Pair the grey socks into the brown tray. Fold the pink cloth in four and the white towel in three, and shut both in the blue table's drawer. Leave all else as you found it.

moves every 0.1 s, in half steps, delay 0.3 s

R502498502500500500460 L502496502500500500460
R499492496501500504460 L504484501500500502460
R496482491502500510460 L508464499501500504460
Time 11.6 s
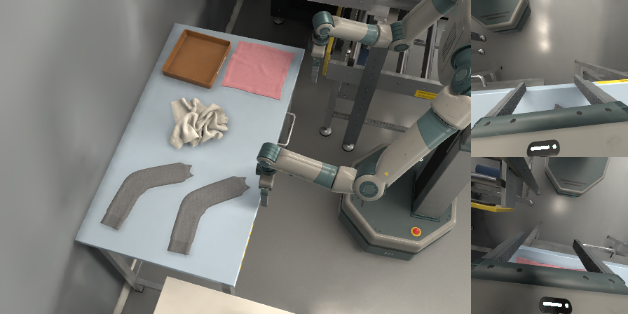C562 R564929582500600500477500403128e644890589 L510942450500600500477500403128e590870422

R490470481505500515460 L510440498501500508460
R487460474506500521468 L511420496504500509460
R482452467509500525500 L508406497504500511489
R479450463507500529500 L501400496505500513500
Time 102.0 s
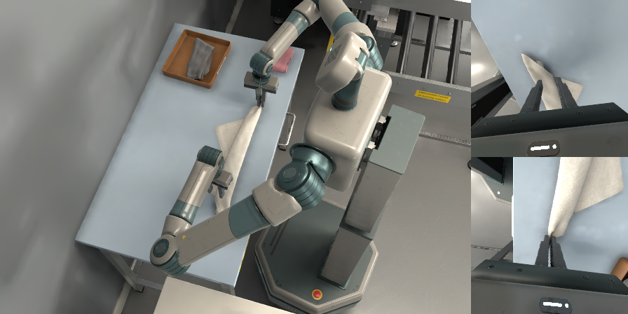C562 R505936543500600500404500529005e565846599 L461925442500600500412500548037e436855358

L506498655503546501500
L506498655503546501500
L506498655503544501500
R501498497 L506498655502544499500
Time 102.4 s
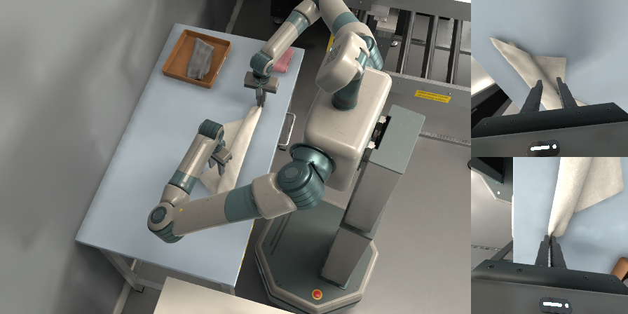C562 R505936543500600500404500529005e565846599 L462925469500600499428501570037e431858391

L504496656503544501500
L503500654503546501500
L505504653503546501500
L504516636503544501500
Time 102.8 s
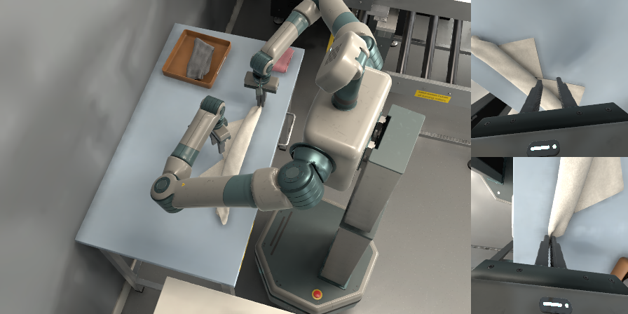C562 R505936543500600500404500529005e565846599 L462925493501600499447501585037e433856414

L502532608503538501500
L500536572503528501500
L497528538
hold
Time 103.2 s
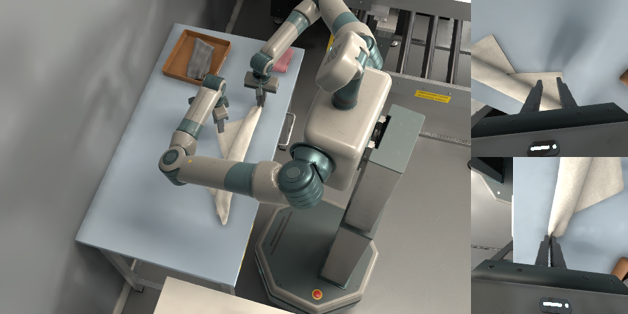C562 R505936543500600500404500529005e565846599 L463927515501600499468501595037e439854434

hold
hold
hold
hold
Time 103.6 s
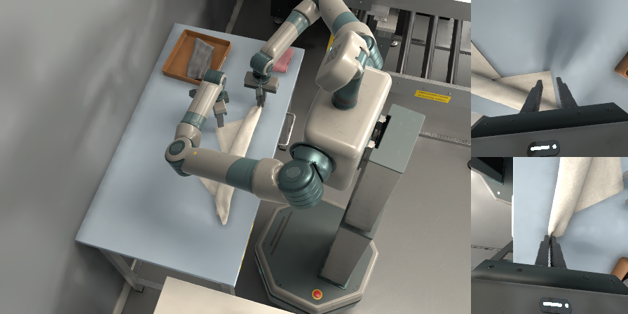C562 R505936543500600500404500529005e565846599 L463931521500600500475501597037e442855439

hold
hold
L500498496
hold
L500498496
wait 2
L502518495500498500500
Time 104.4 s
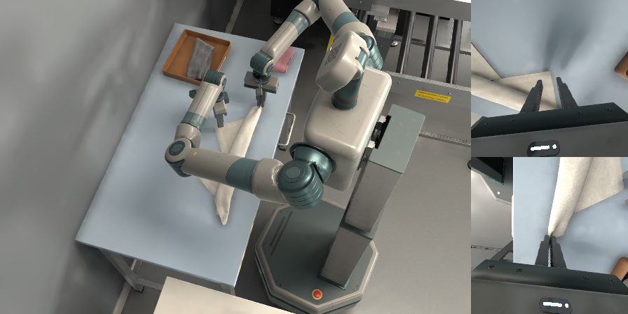C562 R505936543500600500404500529005e565846599 L463931520500600500475500597037e442855438

L504538494500496500500
L504550494
L505550496500496500500
L503544497
L501538497
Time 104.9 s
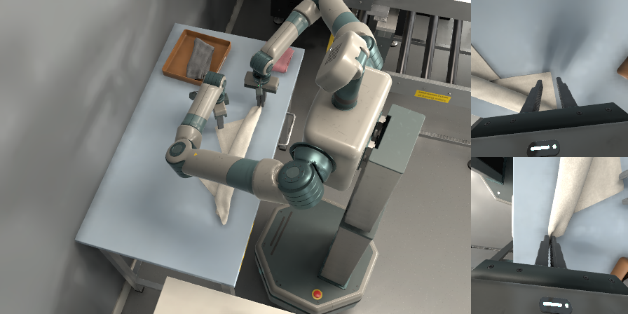C562 R505936543500600500404500529005e565846599 L463934520500600500474500596037e442856438

L503528497
Le504502505
hold
hold
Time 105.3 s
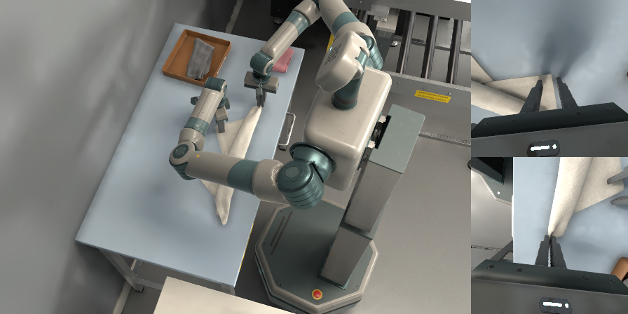C562 R505936543500600500404500529005e565846599 L463941520500600500472500596037e444860438

hold
hold
L501508497503500501463
hold
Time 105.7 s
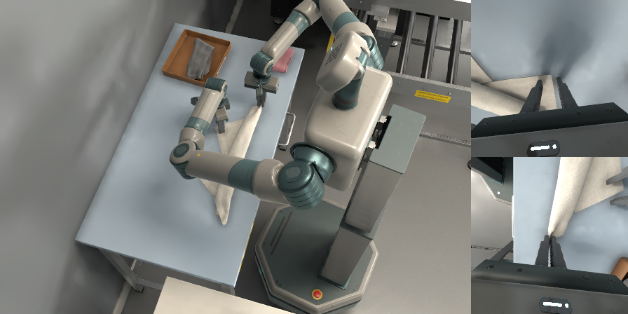C562 R505936543500600500404500529005e565846599 L463941520500600499472501596037e444859439

hold
hold
hold
hold
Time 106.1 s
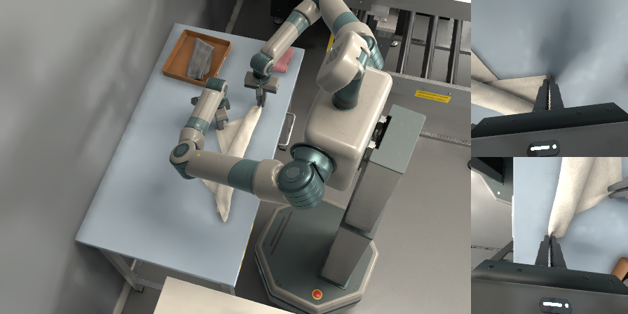C562 R505936543500600500404500529005e565846599 L463941520500600499472501596004e444859438

R490484498 L493492494502496499500
R478466501 L484470488502492499500
R463442501 L471442480503488501500
R452424501 L461414471501482502500
R443406499501500502500 L454390466501478502500
R435394503e451452504 L448374462501474502500
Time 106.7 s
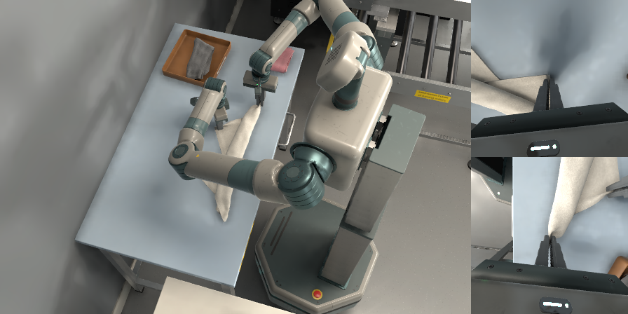C562 R504934544500600500404500529005e565846599 L462940519500600500470500595004e444859437

R427386504502500504500e444446501 L443364462501474502500
R423382504e438442499 L440360459501472502500
R417376504502500504500e434442494 L437358458501470502500
R414372503e431440492 L436358454501468502500
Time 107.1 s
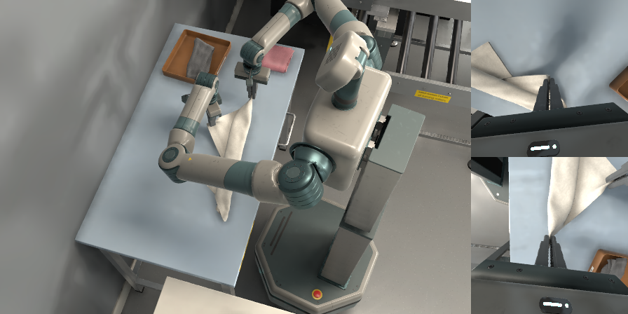C562 R495920544499600500404499529005e559841600 L455923515499600501460498592004e437852432

R407370502502500504500e426440487 L434360455502466504500
R405368503e422436482 L433362453503466503500
R401368503502500504500e423432480 L436364454503466503500
R399368504 L435368452503466501500e473416459
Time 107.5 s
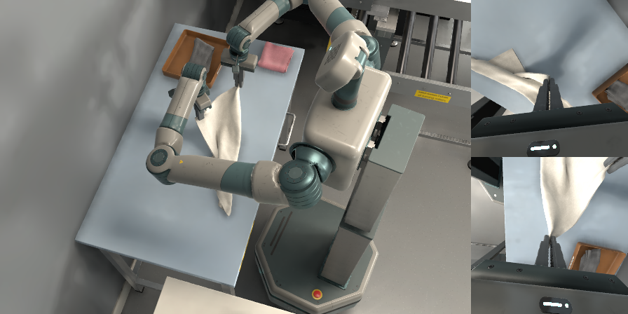C562 R480899545497600501404497529005e547829599 L443900508497600502444497583004e429838423

R399368504502500504500 L436370454501464502500e474396457
R400370501502500504500 L437372456501464502500e478392461
R402374500 L437374456502466504500e484400463
R405380499502500504500e445458470 L438378460502468504500e490396463
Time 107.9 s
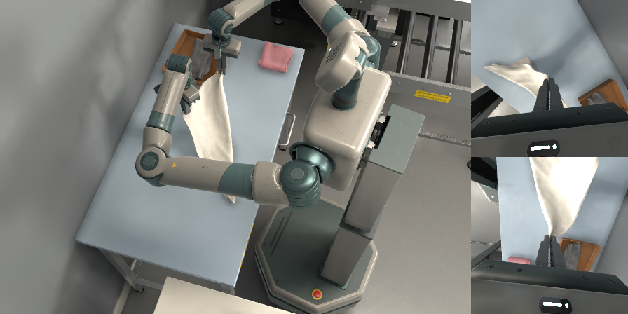C562 R467882546496600501404496529005e539821597 L435882502496600503432495573004e425830418

R405382499e427438454 L439382462503468503500e493402466
R406386496502500504500 L440386463503468503500e497408469
R406386496502500505500 L442386464503466503500e502402471
R408386495 L441386465502468504500e506406475
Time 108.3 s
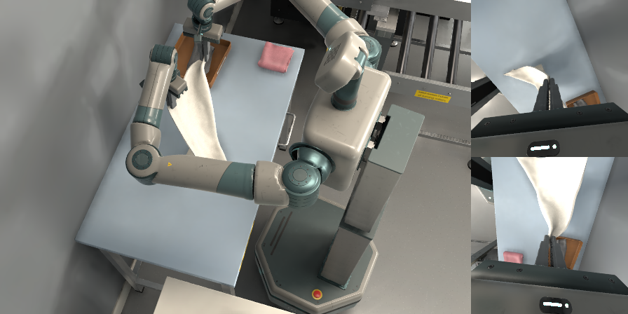C562 R451863547494600501404494529005e527811592 L425863496494600503420493560004e422814411

R412390495 L441390465502468504500e508418479
R417396495502500504500e439418433 L442396469501472502500e511420486
R425406494e446420434 L444406472501476502500e515422489
R433414493 L445414474501482502500e515430493
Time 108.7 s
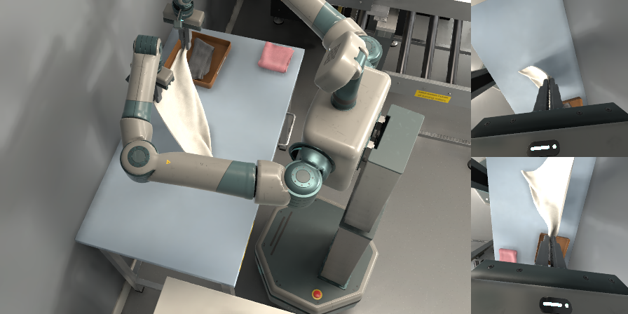C562 R435844546492600502405492529005e514798581 L414844490492600503410491544004e423795405

R440420494502500504500 L446422476502486504500
R447426493 L446426478501488502500
R452436495 L450436481501490502500
R461448496503502503500 L458446484501492502500
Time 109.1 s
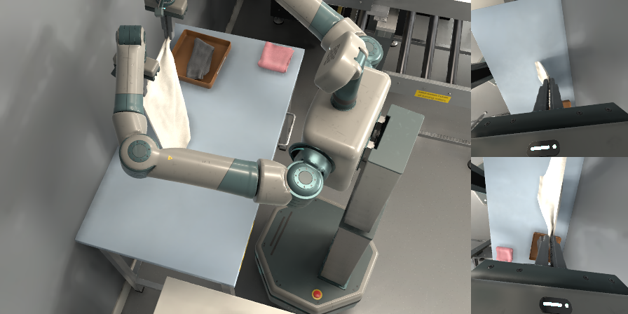C562 R423830546492600502405492529005e506787572 L405830486491600503406490534004e425784403

R477464497 L473464488
R491480500
hold
hold
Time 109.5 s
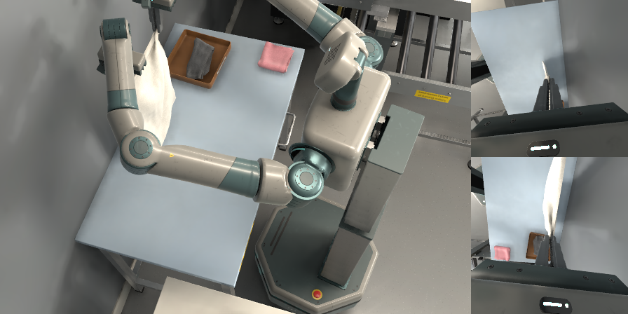C562 R416821544491600502405490529005e501782564 L398822484490599504405490529004e426780403

R504498505 L504498498
hold
hold
R521522497499500498500 L518522492497498499500
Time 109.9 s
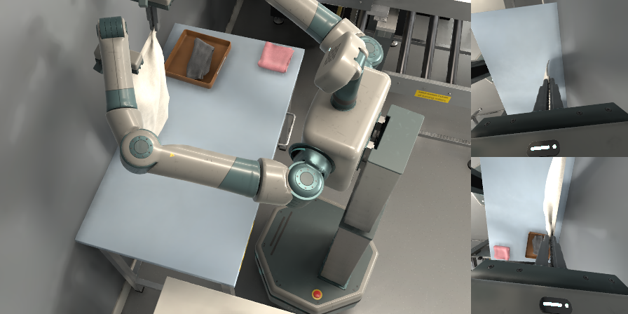C562 R416820544490599503405490529005e501781563 L397821484490599504405489529004e426779403

R541546493 L538546487497498497500
R566580486500500496500 L563580479496498495500e486542469
R585602480499500494500e544562568 L583602474497500493500
R599614476499502492500 L598614469497500493500
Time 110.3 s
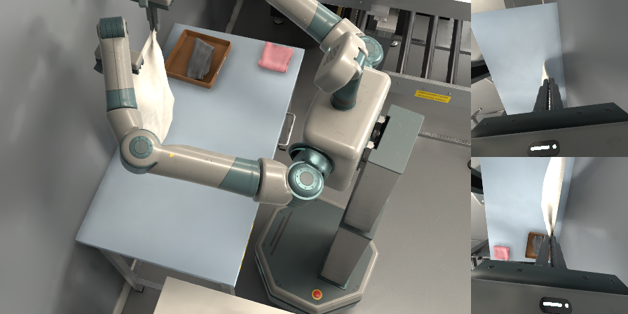C562 R417823544491600503405490529005e502782565 L399823483490599503405490529004e425780402

R604616473499502492500 L604616467497500493500
R607614470499502492500 L605614466497500493500
R607612470497500493500 L605612464497500493500
R608612472497500493500 L605610464497500493500
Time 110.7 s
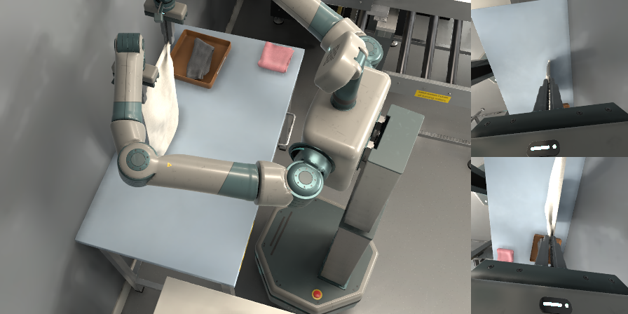C562 R429838540493600502405493529005e509791575 L411838480493600502405492529004e423788395

R608610472497500493500 L606610463496500491500
R608610472499500492500e544562540 L607610465e494558481
R610610471499500492500e541560534 L607610465496500491500
R609610469499500492500e542560530 L607610465e498538495
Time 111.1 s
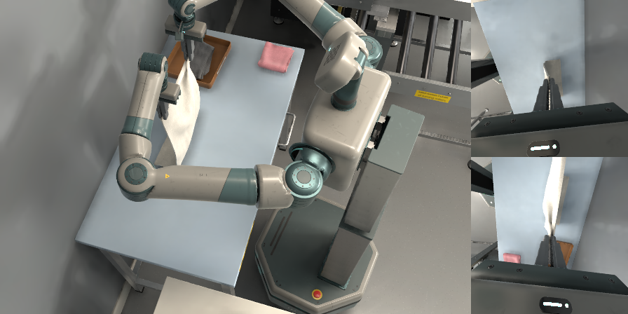C562 R445855536496600501404496529005e516802584 L426855475496600501404495529004e421797390

R609610469499502492500e541564528 L607610465497500493500e496572495
R609612469499502492500e539566524 L606610463497500493500e498578501
R607610470499502492500 L606610463499500492500e499586498
R607610470499500492500 L605610464499500492500
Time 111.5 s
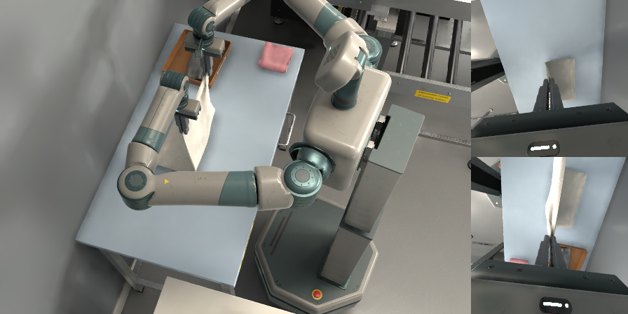C562 R460872531499600500404499529005e523811589 L442872470499600500404499529004e421804388

R607610470499500492500 L607610465497500493500
R609610469497500493500 L607610465497500493500
R607606470497500493500 L605606466497500493500
R596594475 L594594469497500493500
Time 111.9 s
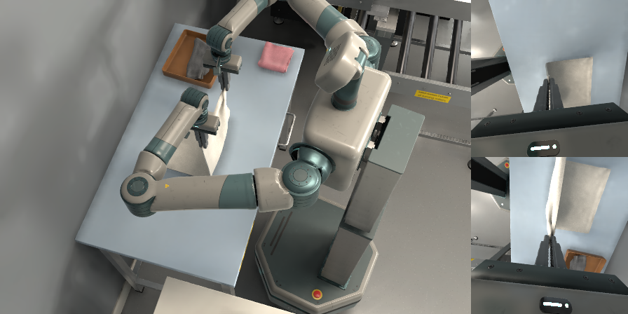C562 R473886527502600500404502529005e527818591 L455886466502600500404502529004e421814388

R578576478499500494500 L578576474
R554550484 L555552480
hold
L516512491499500498500
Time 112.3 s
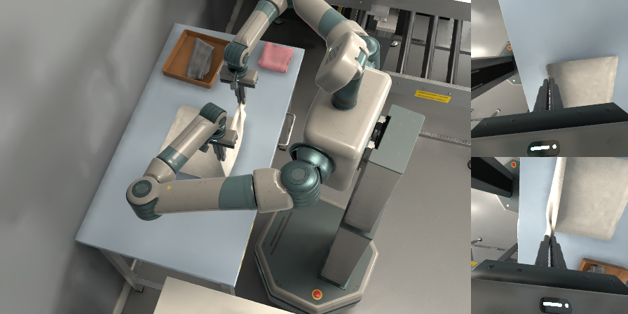C562 R489903522505600498404506529005e534831593 L471903462505600498404505529004e422829391

hold
hold
hold
hold
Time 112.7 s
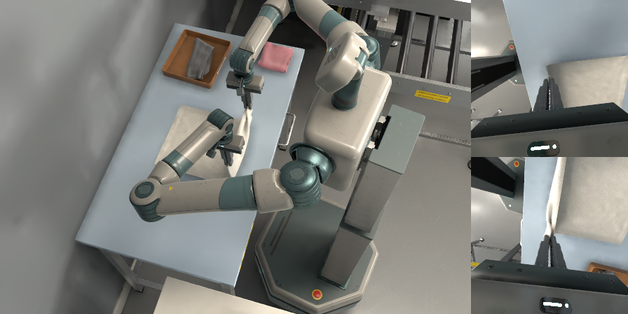C562 R492907521507600498404507529005e535833593 L474907460506600498404506529004e423832392

hold
R489512505499502494500 L489510500497500493500
R471524509497502488500 L471524504496500486500
R449540514494502481500 L450540511494500481500
R434552519494502476500e451516469 L437552515492500477500
R432558519494502476500 L432558515492502477500
R434560519495500478500 L435562516495502478500
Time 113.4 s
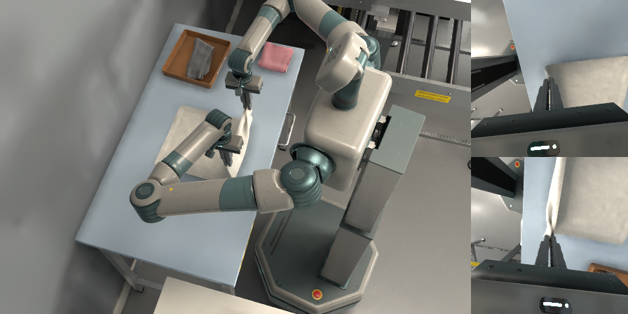C562 R490909522510599497405510529005e533834591 L472909461509600497405510529004e423833390

R442560517494500483500 L442562513496500480500
R446562517496500486500 L447562513495500485500
R451564518497500488500 L451564513496500486500
R451564518499500487500 L451564513496500486500
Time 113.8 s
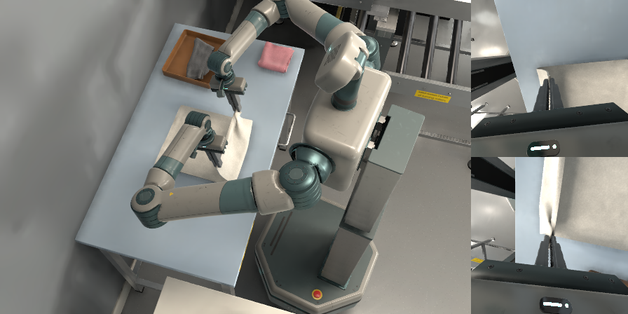C562 R479917525522597493407523529005e525838586 L461918464521597493407522529004e424837388

R451566518499500487500 L451566513496500486500
R453564517499500487500 L453564512496500486500e510532533
R456560515498500490500 L457560511495500489500
R464552512498500490500 L464550507496502491500
